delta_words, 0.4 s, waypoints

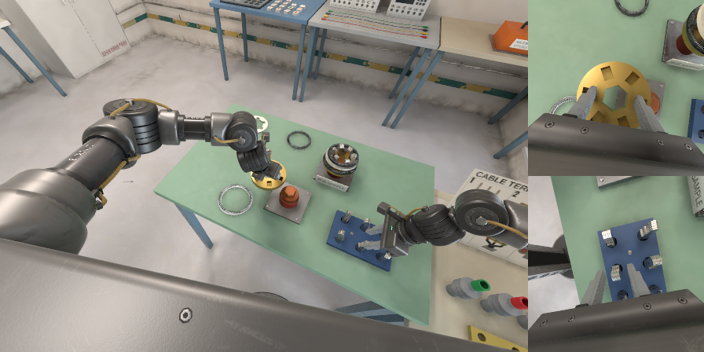R 329 656 220, -33 93 15, 43 0 90, 40. L 16 618 450, 21 89 40, 88 0 -47, 67. Base. Camera 756, 0 82 57, 100 0 0

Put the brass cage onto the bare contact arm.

R up 1 near 1 tipaway 0 L right 77 down 4 near 40 ccw 2 close 10 B500500500
